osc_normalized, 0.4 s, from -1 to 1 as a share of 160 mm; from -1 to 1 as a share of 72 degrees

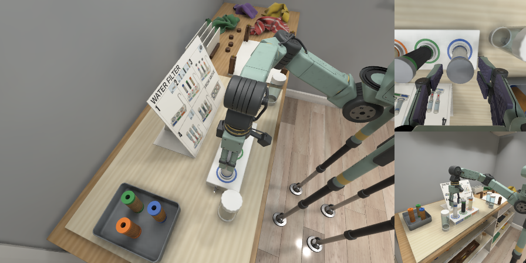R 471 474 175, 0 0 -100, -31 95 0, 59. Base. Camera 361 744 685, 39 -44 -81, -77 -64 -2

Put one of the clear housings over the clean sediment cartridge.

[0.000, 0.000, 0.105, 0.000, 0.000, 0.000, 0.01, 0.000, 0.000, 0.000]
